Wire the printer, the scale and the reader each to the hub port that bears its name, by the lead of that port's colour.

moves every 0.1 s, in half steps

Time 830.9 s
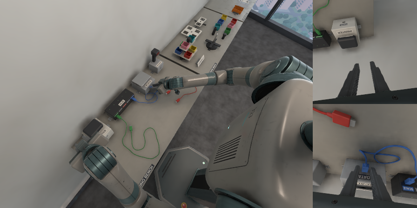C561 R501723410444574537445500417030e622661391 L426658291441571538446500416030e497680229

hold
R507484495
R515472489
R527468483500496500500
R535474480500490500500
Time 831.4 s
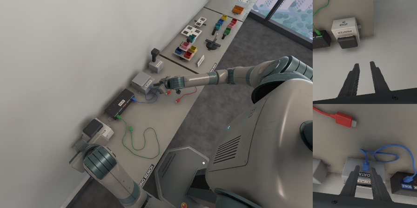C561 R503720408444574537445500416030e625660392 L426658291441571538446500416030e497680229

R544480479502480501500
R549486479502470501500
R555490475500460500500
R559492476499454502500
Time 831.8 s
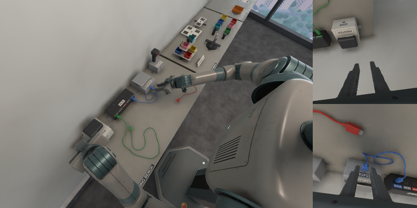C561 R510718405439573529458501409030e634652397 L426658291441571538446500416030e497680229

R562494476499450502500
R563494474499448502500
R563496474500448500500
R564496473500448500500
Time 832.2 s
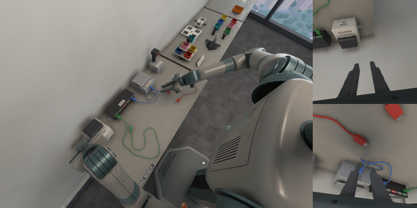C561 R520717401433573510485500401030e643636405 L426658291441571538446500416030e497680229

R566498474500450500500
R565498476499452502500
R555498481499460502500
R543498486500468500500
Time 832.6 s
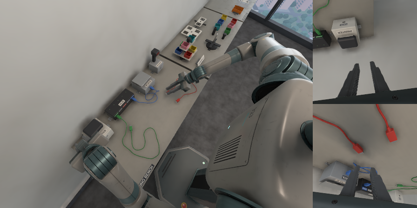C561 R530717398432573492512500401030e645620413 L426658291441571538446500416030e497680229

R533500488500476500500
R527500486500478500500
R526500488500480500500
R520500485500482500500
